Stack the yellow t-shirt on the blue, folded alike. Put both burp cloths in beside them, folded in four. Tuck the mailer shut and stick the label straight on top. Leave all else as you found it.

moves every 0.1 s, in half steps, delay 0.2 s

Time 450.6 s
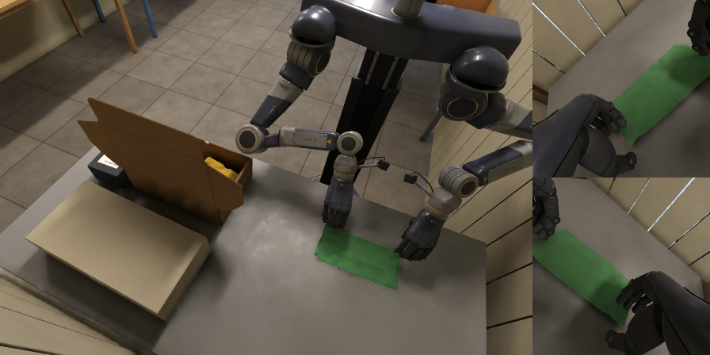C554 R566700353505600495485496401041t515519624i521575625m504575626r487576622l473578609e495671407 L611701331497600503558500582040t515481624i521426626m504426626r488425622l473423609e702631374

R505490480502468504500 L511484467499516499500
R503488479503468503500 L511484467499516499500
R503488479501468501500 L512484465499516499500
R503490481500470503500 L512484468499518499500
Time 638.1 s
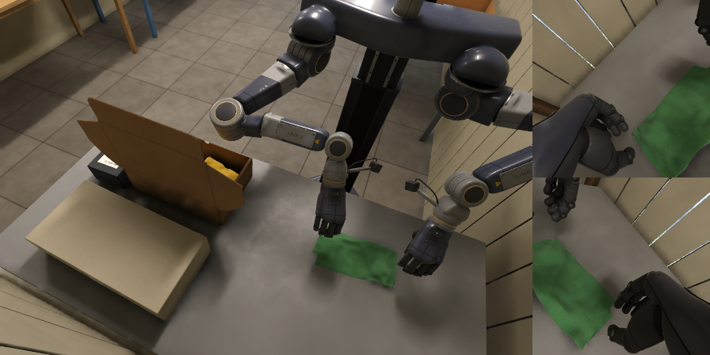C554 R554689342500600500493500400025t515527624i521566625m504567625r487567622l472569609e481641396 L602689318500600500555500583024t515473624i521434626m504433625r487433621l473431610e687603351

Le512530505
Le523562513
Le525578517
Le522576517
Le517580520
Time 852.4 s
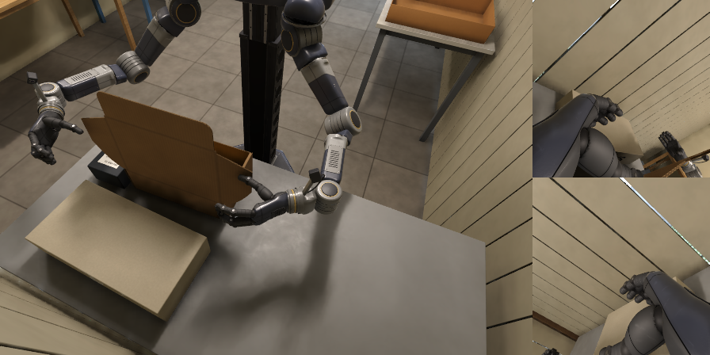C554 R370651381587500450450500413084t515497624i521596625m504596625r487597622l472597606e383668492 L486651344413500549549500587084t515503624i521404625m504404625r488403621l472403606e568661416

L495498517497506500500
L494498519500506500500
L494498519500506500500
L492498517500506500500t500502500
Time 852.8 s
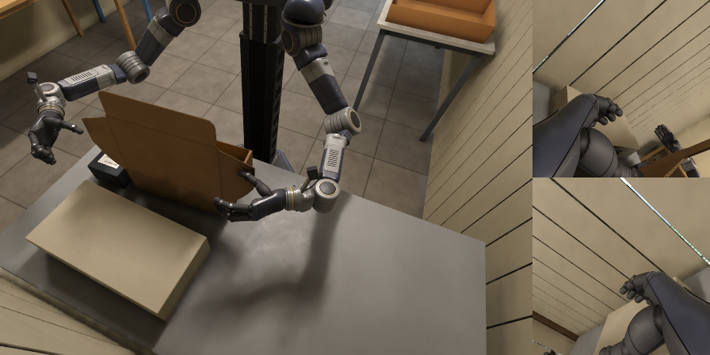C554 R370651381587500450450500413084t515497624i521596625m504596625r487597622l472597606e383668492 L484651348415500553553500585084t515503624i521404625m504404625r488403621l472403606e568662416

L492498517500504500500
L495498512500502500500e501496499
Le503494497
hold
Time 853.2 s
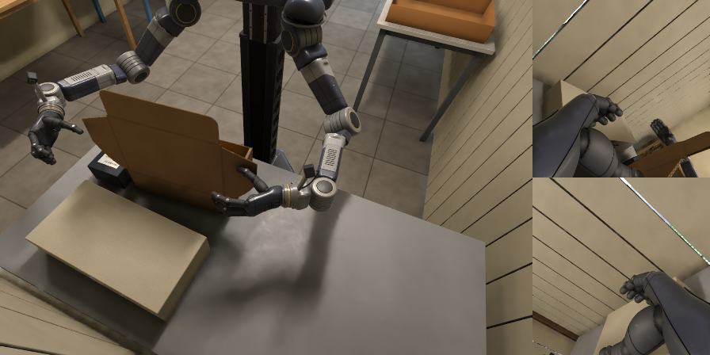C554 R370651381587500450450500413084t515497624i521596625m504596625r487597622l472597606e383668492 L483651351417500555555500583085t515503624i521404625m504404625r488403621l472403606e568662416

Lt500500501
hold
hold
R496498504t500506500i500494500m500496500r500497500l500496502 L503498497t500499499i500505500m500505500r500505500l500501501
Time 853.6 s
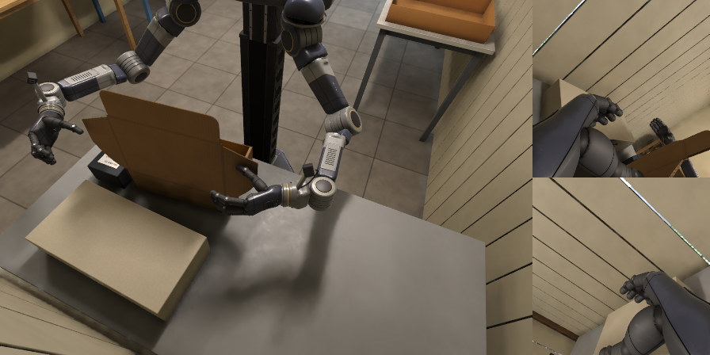C554 R370651381587500450450500413084t515497624i521596625m504596625r487597622l472597606e383668492 L483651351417500556556500583085t515503625i521404625m504404625r488403621l472403606e568662416

R492498506t500514500i500486500m500488500r500489500l500489503 L505498491t500492499i500513500m500512500r500513500l500508503
R491498508m500488500r500489500l500489503 L505498488t500492499i500513500m500512500r500513500l500510503
R491498508t500506500i500497500m500499500r500492500l500495501 L505498488t500491499i500505500m500505500r500505500
R491498508t501516499i500492500m500496500r500495500l500498500 L505498488t500501500i500501500r500503500l500503500
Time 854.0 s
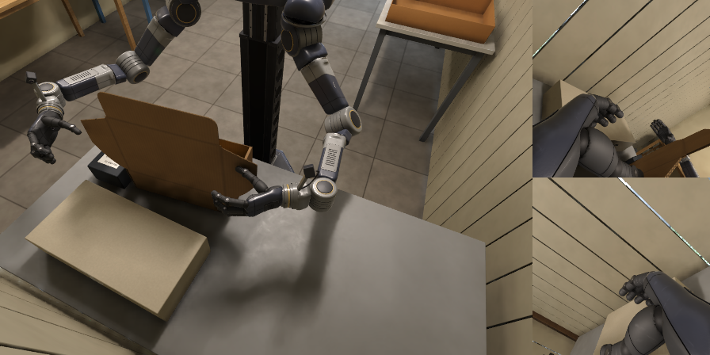C554 R369651381587500450450500413065t515507624i521586625m504588625r487589622l472588609e382667492 L484651349417500555555500583070t515498625i521413625m504412625r488412621l473410609e568661415

R491498508500498500500t500503500i500497500m500498500 L508498488t500492500i499506500m500503500l499500499
R484500512499494501500t501510500i500493500m500494500 L522498485499496499500t500496500i500502500m500503500l499496498
R478500515500492503500t500493500i500503500m500499500 L537500482499494499500l499496498
R476500518500492503500t500494500 L544500481499492499500t500499500i500498500l499498499
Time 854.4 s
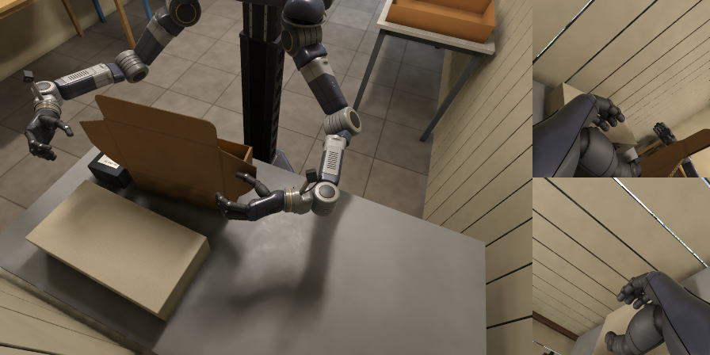C554 R365651383588500452452500412048t515518624i521579625m504583625r487583622l472585609e381665491 L486651345416501555555500584056t515489624i521420625m504417625r488417621l473418611e567659413

R476500518500490503500 L544500481497492497500l499497499
R476500518503490503500 L546500479498492496500e512482495
R477500520503492503500 L543502482500492497500l499496498e513484498
R492500530502494504500 L534502504500492497500e519502517
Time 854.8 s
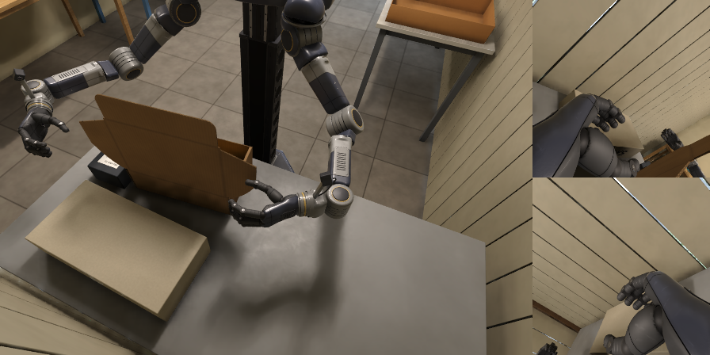C554 R360652387591503458458500409055t515512624i521582625m504583625r487583622l472585609e377660488 L496651340413503549549500587056t515489624i521418625m504418625r488417621l473418611e570657414

R506502541502496504500e496510531 L527502527498490496500e529518537
R514502547502496504500e501516538 L523502537497490497500e529524545
R514502547502496504500e505518534 L523502537497490497500
R514504545502496504500e506516532 L523504534498490496500
